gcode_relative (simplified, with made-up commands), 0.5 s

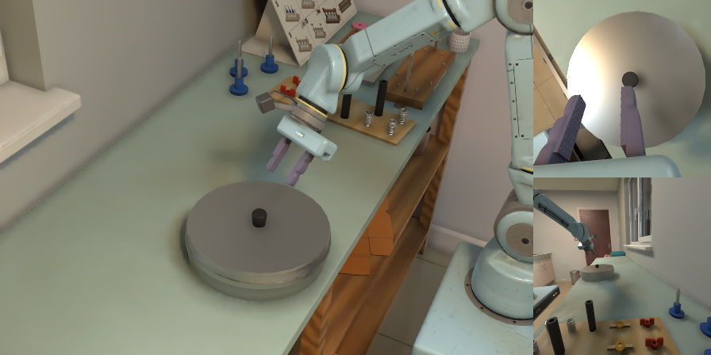R 487 165 189, 25 59 -77, 92 -39 0, 40. Camera 77 1107 920, 33 -73 -59, -89 -44 5

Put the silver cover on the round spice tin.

G91 G1 X-3.1 Y-1.3 Z3.7
